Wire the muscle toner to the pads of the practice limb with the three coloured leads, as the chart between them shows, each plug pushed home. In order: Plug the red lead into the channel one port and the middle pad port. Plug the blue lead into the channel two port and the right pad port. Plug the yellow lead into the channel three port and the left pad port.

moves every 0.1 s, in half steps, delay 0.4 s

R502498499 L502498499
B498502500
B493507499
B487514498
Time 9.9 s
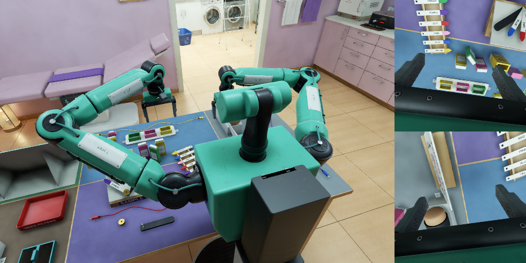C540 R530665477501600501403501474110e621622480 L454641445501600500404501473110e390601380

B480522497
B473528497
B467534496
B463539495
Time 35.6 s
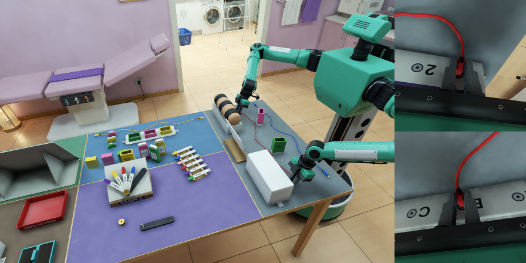C540 R559720558468594491526500403013e605645648 L600721407468594491527500404013e697635377

R492498498 L490496497
R496498499 L496496499
R500498500 L500496500
R503498503 L504496501
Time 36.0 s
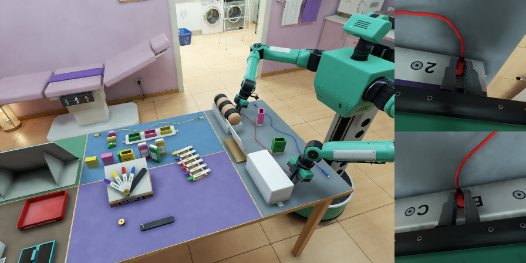C540 R557720557468595492526500404013e605645647 L598721406469595492527500404013e695635377

R505498504 L504496501
L504496501
hold
hold
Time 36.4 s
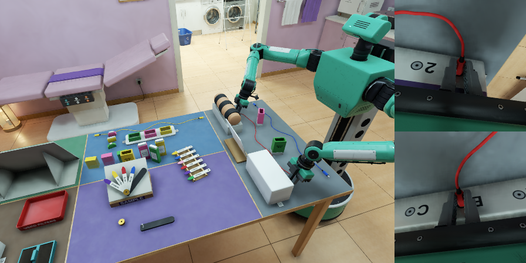C540 R557720557468594491526500403013e605645648 L598721406468594491527500404013e696636377

R504496501500500500519 L504496501499500502519
hold
hold
hold
R506490502 L506488502
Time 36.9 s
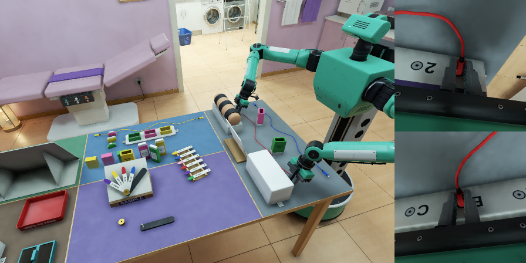C540 R558720557467594491526500404013e605646648 L598721406467594491527500404013e696636377

R517470505 L517468505
R532444511500504500500 L533444509500496500500e531478494
R549422520500508500500 L550422516500492500500
R556426530500522500500 L563428521500478500500
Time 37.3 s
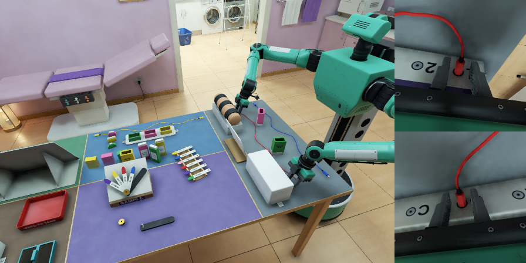C540 R558720558467594491526500404032e605645648 L599720406467594491527500404032e697636377

R559452543500542500500e522478527 L571452530500456500500
R555478550501556498500 L573476535501440498500
R550494553501562498500 L569494536499434498500
R547502554502564499503 L568502533499432498503
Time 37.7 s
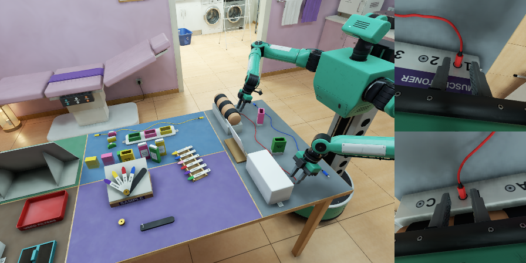C540 R565707561466594492522500402032e610641654 L606708409467594490531500405032e707631375

R548504553502564499500 L569504536500432500500
R550504551501564498500 L571502536500432500500e476490506
R552502552500564500500 L571502536500434500500e473488507
R552502552500562500500 L569502536501434498500e468494510
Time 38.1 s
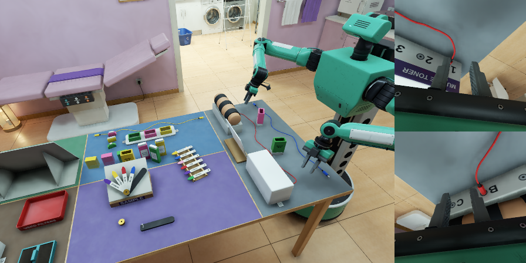C540 R575703570466594504487499401032e613639658 L619703415473594478564500423032e708630375

R550502551501562498500 L571502536501432498500e468498510
R551502549501564498500 L570504538501432498500e468498510
R551506549502564501500 L570508538500434500500
R547524542502554501500 L561524533500444500500
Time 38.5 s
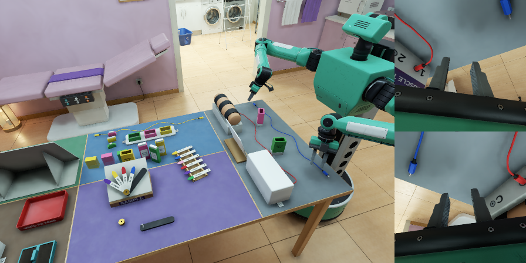C540 R586704581472594519443500418035e616640661 L634704423486594468593501462035e704629376

R533554530501538498500 L543552524501458498500
R518566517501522498500e501516502 L525566515501474498500
R509556507500510500500 L511556505
R504532501 L504534501
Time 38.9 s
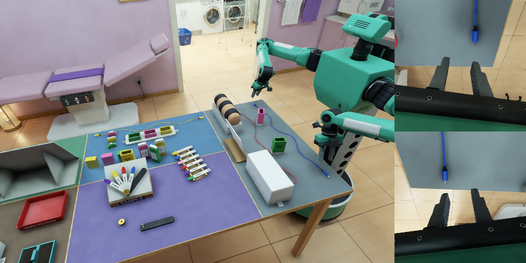C540 R596705592483594530412500452035e621642666 L648705431504594466599500511035e699629377

hold
R502500501
L502498501
hold
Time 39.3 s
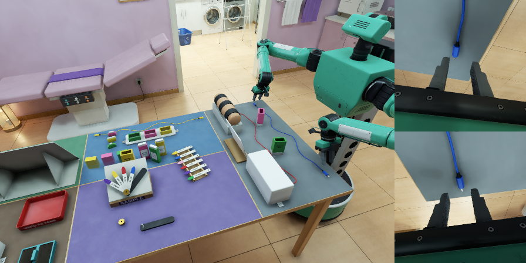C540 R601718596490594533404500471035e622646667 L654718434512594467595500532035e693635378

hold
R499516502500500500496 L496516491502500501496
R498532506500498500494 L492532483501500502494e502508499
R498536508 L494536484e501508498
R498530508 L497530489e498512499
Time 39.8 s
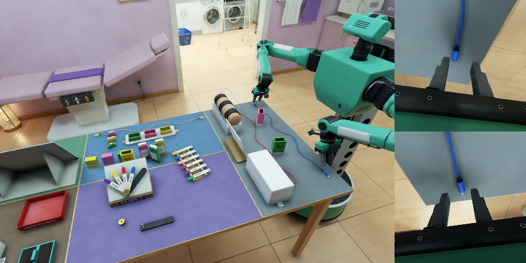C540 R601718596490594533404500470035e622646667 L654718434511594467595500531035e693636378

R500526508 L503528490500500500497
R500522508 L504522493
R500512506 L504512495
R501502502500500500497 L502504499
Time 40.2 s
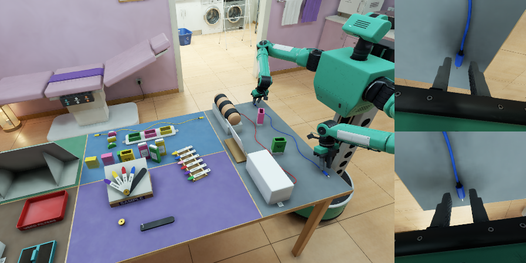C540 R600724597490594533405500470029e622648667 L653724432511594467595500531029e694637377

hold
hold
hold
hold
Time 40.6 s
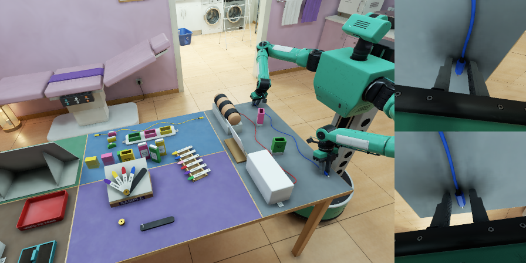C540 R600729598490594533405500470029e623649668 L653729430511594467595500532026e694640377

R502500501499500502474 L502498501500500500474
hold
R502498501500500500500
hold
hold
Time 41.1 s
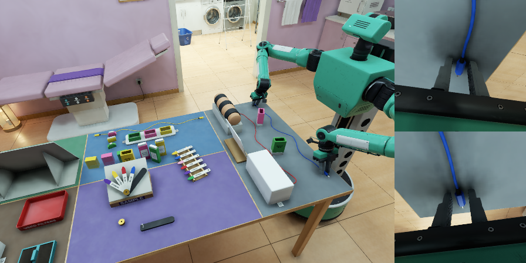C540 R600728598490594533405500470016e623649668 L653729430511594467595500531024e694640377

hold
R502476499500498500500 L502476501500502500500
R502452499500494500500 L499450502500506500500
R503422497500492500500 L501424504500512500500
R504402495500492500500 L501404504500514500500
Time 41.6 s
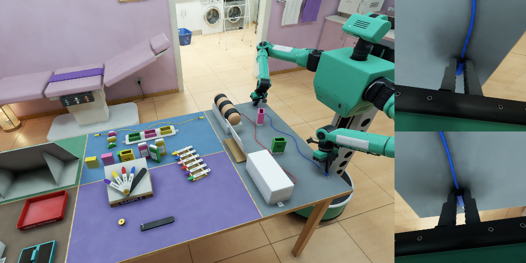C540 R600728598490594533405500470013e623649668 L653729430511594467595500532013e694640377

R504386495500490500500 L499388502500516500500e527448501
R504378495500488500500 L499378502498516499500
R502374494500488500500e504460501 L499374504498518499500
R502374494502488501500e498454493 L498376506498518499500
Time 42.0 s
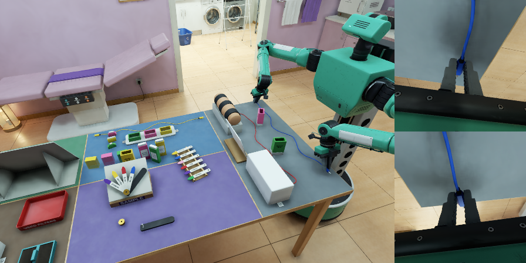C540 R600719598489594532406500466013e625647669 L653720431509594467596500527013e697636377

R496372493502486501500 L489376503498518499500
R486378490501486498500 L477382500501518498500
R464402486501486498500e481460478 L452402493501518498500e490458514
R445432483500486500500e478456473 L427430486500518500500e472464519
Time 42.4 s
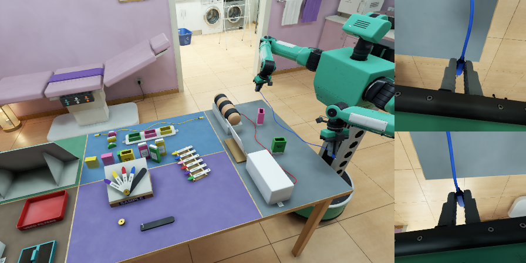C540 R600691597485594530409499458013e627637671 L652691432504594466599501513013e705622377

R431462481500486500500e476466473 L407460483500514500500e455476519
R424482481499488502500 L401482481499512502500e447488519
R422494481499488502500 L400494479499512502500e445494520
R424496481499488502500 L401496477499512502500e445498520
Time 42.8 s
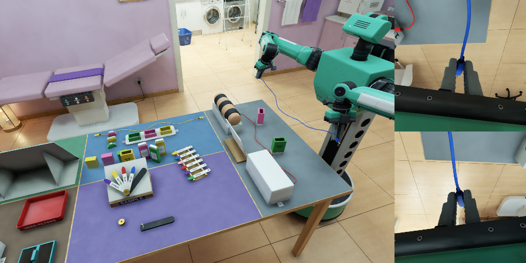C540 R595668594483594529414500448013e624628667 L645668431500594466600500500013e704614379

R424496481499490502500 L401498477499512502500e444496522
R424498481499490502500 L400498479499512502500
R424500483501490502500 L400498479499510502500
R424498483499488502500 L398498478499510502500
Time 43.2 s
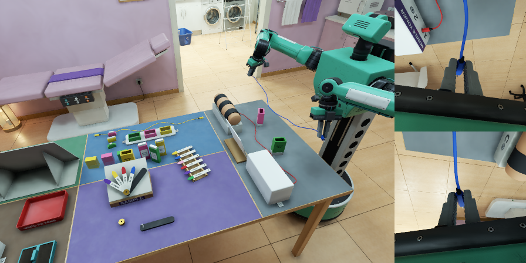C540 R578665590481594527419501441013e619625661 L624665426497594467600499490013e693612383

R424498481499488502500 L400500479499512502500
R430504483499490502500 L406504480499512502500e443504532
R446524485499492502500 L425524486499508502500e451510528
R468546489499494502500 L448546492499506502500
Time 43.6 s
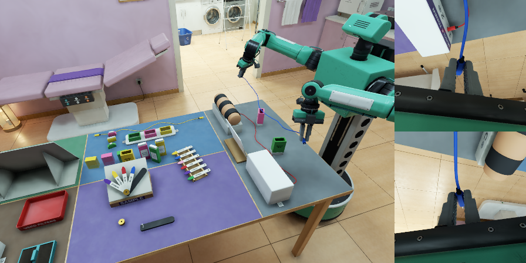C540 R564664587479594526423501436013e614625656 L605664422495594467599499483013e684612387

R491564493e489522493 L478566498
R507572496500498500500e496522501 L499574504499502502500
R517574498500494500500e498528506 L515576506499504502500
R521572500500488500500e503528511 L525572509499512502500
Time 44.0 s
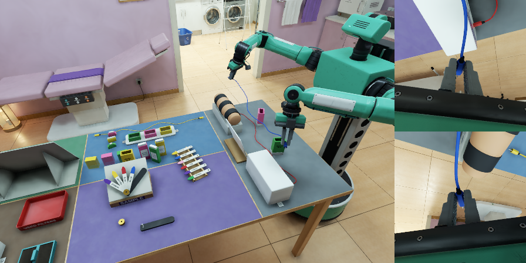C540 R548668583477594524429500430013e608626649 L584668418493594468597499476013e671614394

R522562504499478502500 L540562513502522501500
R526552505499468502500 L554554515502534501500
R528544505500460500500 L558544514500540500500
R528542505500456500500 L554542515500542500500
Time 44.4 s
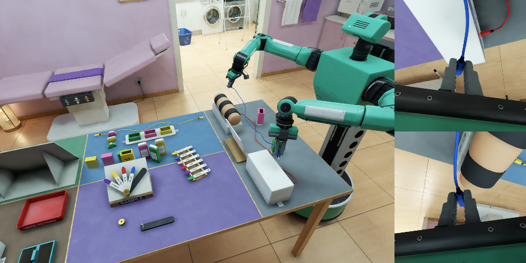C540 R549684582475594524431501427013e608631651 L584683418491594467596500472013e671620392

R520542503500456500500 L540544513501542498500
R516544500500458500500 L528546512501542498500
R515546498500460500500 L518546511500542500500e518518488
R516546496498460499500 L513546512500540500500
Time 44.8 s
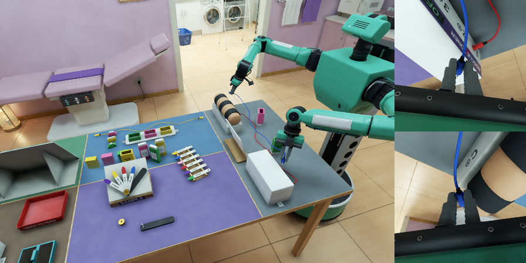C540 R553694583471594518448500415013e612635656 L593694421483594470588500452013e678624386

R514546495498458499500 L511546511502540501500
R514546495500458500500 L513546512502540501500
R514544495499458502500 L514546510500540500500
R516542496499460502500 L512544509500540500500
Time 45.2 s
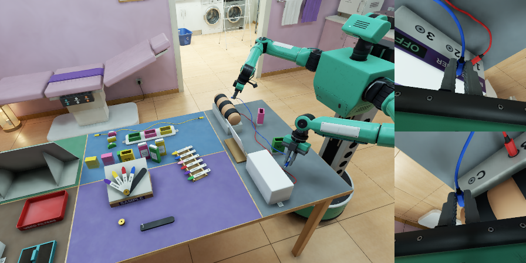C540 R557704583467594508477501403013e616639661 L599704424476594477569500428013e684629382

R513534497500468500500 L510536509500532500500
R509526498500478500500 L509526507499522502500
R504512499500488500500 L505512504499512502500
hold
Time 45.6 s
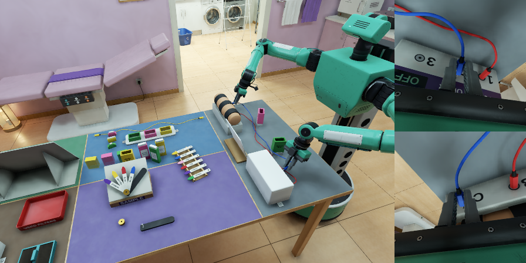C540 R560714582466594497509500400013e620643665 L601714426470594485544500410013e688634380

L502498501
hold
R502498501
hold
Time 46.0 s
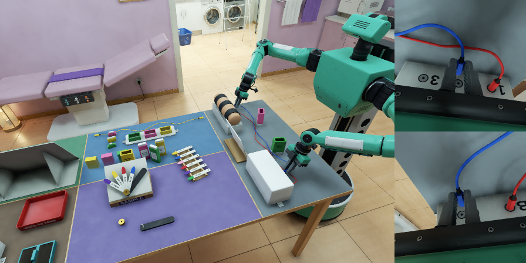C540 R561720581467594491526500403013e621645667 L603720428467594490528500404013e690637379

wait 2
R498500501 L499498496
R493500502 L496498493
R491500502 L494500492
R491500502 L493500494
R489500501 L493500494e493494502
R489498501 L493498494
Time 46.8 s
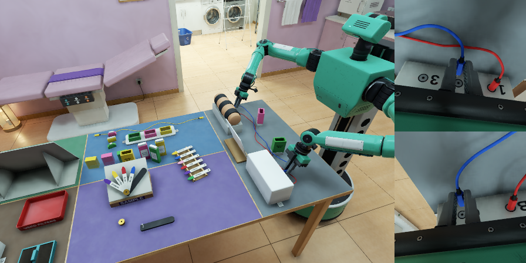C540 R561720582467594491526500403013e621645666 L602720427467594490528500404013e689637379

R490498499 L491498495
R492498500 L491500495
R490498499 L491498495
R490498497 L493498496
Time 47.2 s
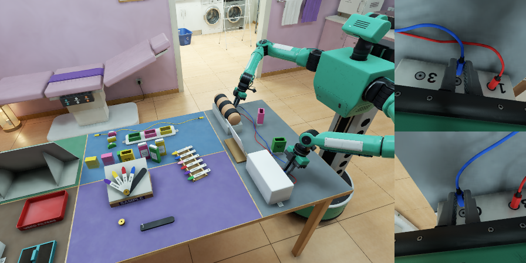C540 R558720582467594491526500403013e620645666 L600720425467594491528500404013e689636379

R491498495 L493498496
R490496497 L490498497
R490496497 L490498497
R490498497499500502500 L490498497
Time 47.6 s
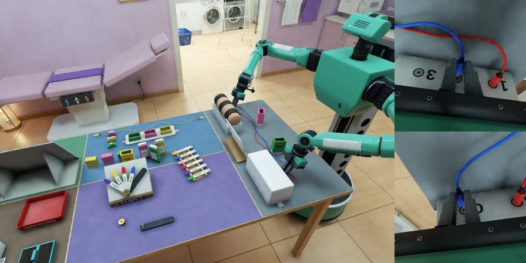C540 R556721582467594491526500404013e620645665 L598721425467594491528500404013e688636380

R488498497 L488498497
R487498496 L487498496
R485498496 L485498496
R485498496 L485498496
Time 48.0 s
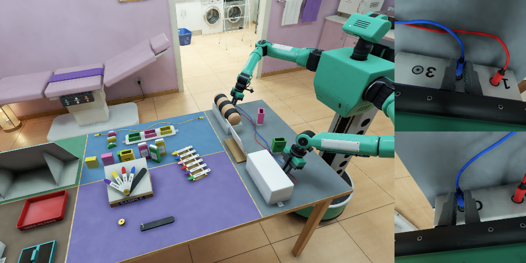C540 R554720581467594491526500403013e618645664 L596721424468594491528500404013e686636380

R481500495 L481498495
R479500494 L479498494
L483498495
hold
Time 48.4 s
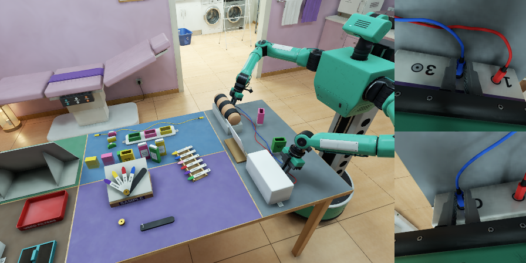C540 R552720581468594491526500404013e617645662 L595721424468594491528500404013e685636381

R490500497 L490498497
R494500498 L494498498
R500500500 L500498500
R502498501 L504498501
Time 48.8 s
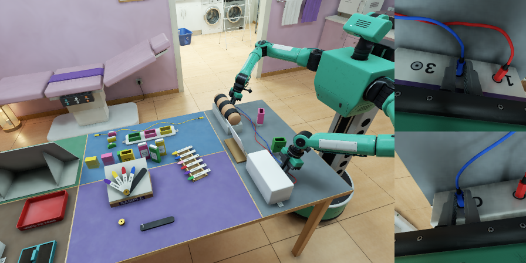C540 R551720580468594492526500404013e616645661 L594721423469595491528500404013e683637382

R504498501
hold
R502498501
hold
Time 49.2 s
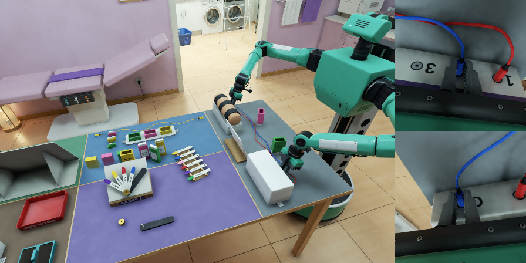C540 R551720580467594491526500404013e616645662 L594721423468594491528500404013e684637381

R502498501500500500519 L502498501500502500519
hold
hold
hold
R504494501 L506494500
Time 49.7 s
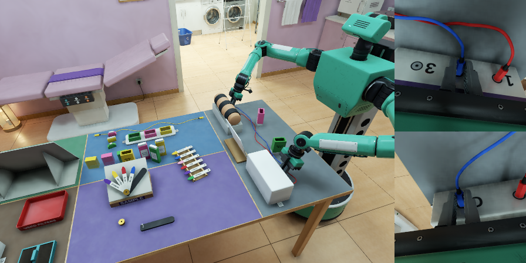C540 R551721580467594491526500404013e617645662 L594721423468594491527500404018e685637381

R513474504 L516474502
R528450505 L527450507
R543422508501500498500 L542424512501500498500e531466492
R555406505502500494518 L554406515502498494518e540460490
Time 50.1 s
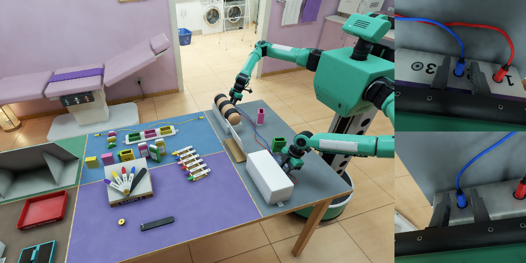C540 R551720581467594491526500404032e617645663 L594721423468594491527500404032e685637381

R564394495503498488500 L561396519503500488500e539460492
R569394484505498483534 L565394520505500483532e532458498
R569396475506498479500e488456484 L565396520506500479500
R570396472507498475519 L568396523507498475518
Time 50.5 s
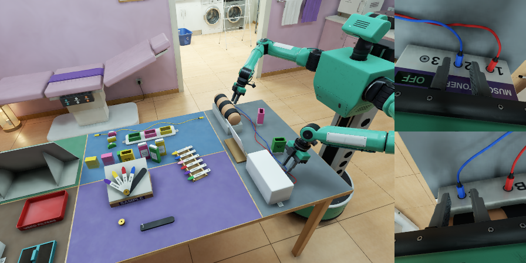C540 R558708582468594491526500404032e621643666 L600709425468594491527500404032e690633379

R573394470507498473500 L568396523507498473500
R572394472507498473515 L568396523507500473516
R568400473507496475500 L565402522505500474500e506460510
R561412475506498477507 L557414520504500476506e504460509
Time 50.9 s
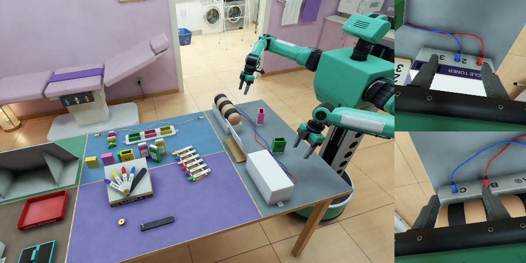C540 R572687578480598494527500404078e622636667 L613686430480598495528501404079e699624378

R547434482505498483500 L543434516505500483500
R530456488503498488500 L528456512503500488500
R516478494502500492500 L515478506
hold
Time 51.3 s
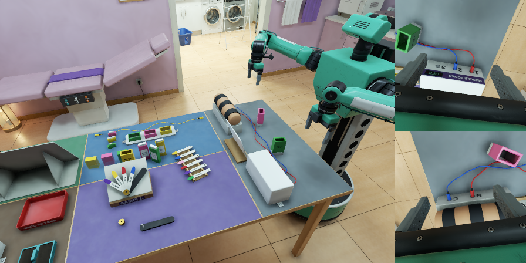C540 R586665573497600499529500404110e618627661 L627665435498600500528500404110e702617379

L504498501501498498500
R502498501
L502498501500500500500
hold
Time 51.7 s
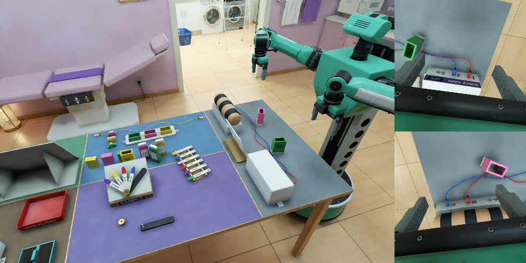C540 R591658571505600502529500404110e616622657 L632657436504600502528500404110e703613380

B499497503
B496493508
B493487513
B491482518
B489477523
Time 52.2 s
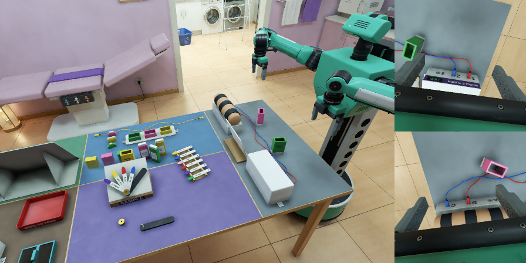C540 R591657571505600502529500404110e616622657 L632657437505600502529500404110e703612380

B486473528
B483468533
B482464538
B480459542
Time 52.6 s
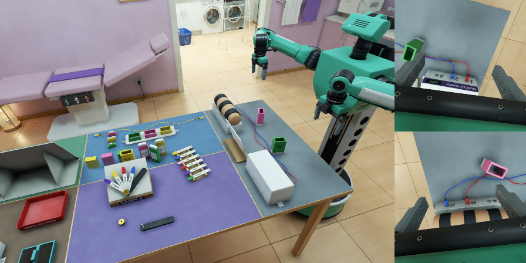C540 R591657571505600502532500405110e612622658 L637657438505600502532501405110e710612385

B478455546
B476451550
B475448554
B474445557
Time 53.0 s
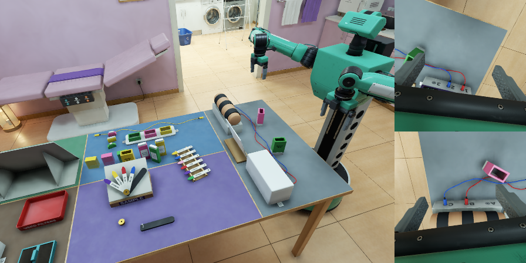C540 R591657573505600502543500410110e600622663 L651657447504600503543501410110e732612404

B472441560
B471439562
B470437564
B470435566
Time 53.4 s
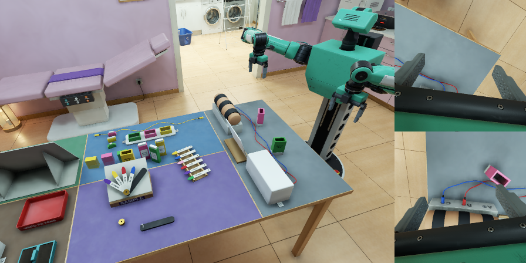C540 R590657576504600503554500416110e589622666 L666657458504600503554501416110e750612424

B469433568
B469432569
B468431570
B469432569
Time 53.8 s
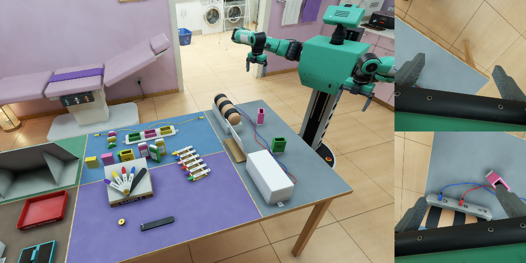C540 R588657580504600504571500429110e566622667 L687657480503600504570501429110e778613469

B469432569
B469432569
B469433569
B469434567
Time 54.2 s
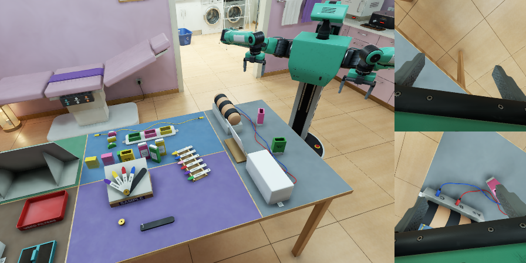C540 R585657583503600505582500443110e550622665 L700657503503600505582501443110e791613503

B470436565
B471438563
B472441560
B473444557
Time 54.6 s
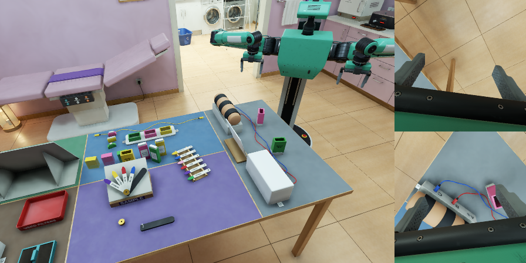C540 R582657585502600505592500461110e531622659 L711657530502600505592500461110e799613549

B475447555
B476450552
B478454547
B479458543
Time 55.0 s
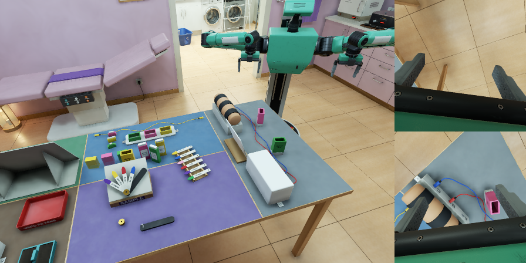C540 R578657587501600505598500479110e514622650 L715657558501600505598500479110e799613592

B482463539
B484467534
B486471529
B487476525
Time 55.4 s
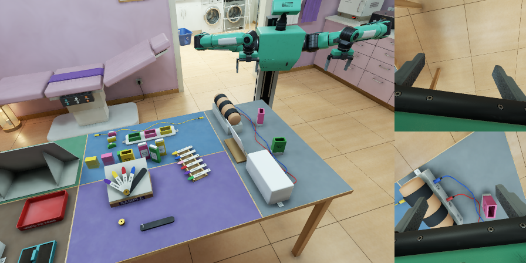C540 R575658588500600505600500495110e502622640 L715657580500600505600500494110e792613627

B490481520
B493486514
B495491509
hold
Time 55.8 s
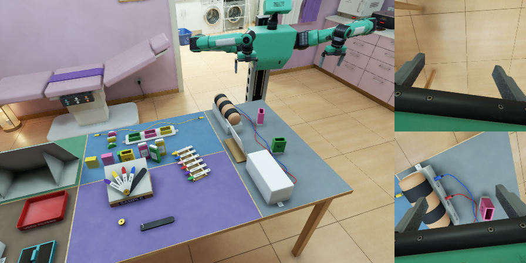C540 R572658588500600505600500506110e494622631 L712657596499600505600500506110e783612654

B500498501
B501494501
B500489501
B500484501
